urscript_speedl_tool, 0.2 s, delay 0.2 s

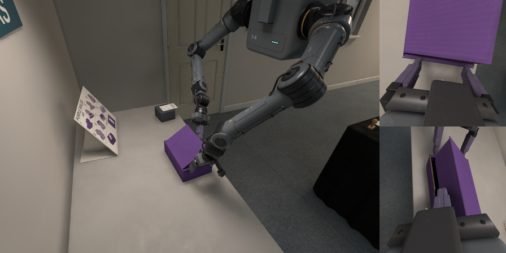R 61 632 864, -6 67 -74, -79 -49 -37, 0. L 65 676 693, -20 89 41, 91 1 42, 94. Base. Camera 760, 1 55 84, 100 -2 0

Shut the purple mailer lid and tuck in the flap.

speedl(in_tool([-0.025, -0.036, 0.029, 0.00, 0.00, 0.00]), a=5) # right
rq_move(255) # right
speedl(in_tool([0.000, 0.000, 0.000, 0.00, 0.00, 0.00]), a=5) # left
rq_move(0) # left
set_base([0.000, 0.000, 0.00])
